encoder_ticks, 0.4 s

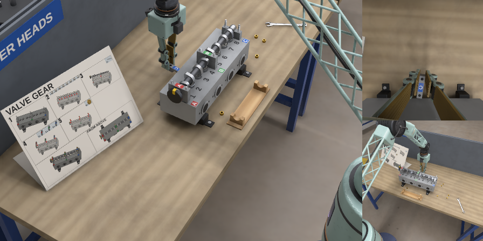R joints 13 49 85 0 46 -5, 899 -195 63, 0 0 -100, -13 -99 0, 17. Torso joints 120. Camera 59 1106 1438, 35 -58 -74, -86 -51 0
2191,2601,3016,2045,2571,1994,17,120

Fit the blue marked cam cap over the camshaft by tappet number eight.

2192,2561,2992,2048,2639,1994,0,120
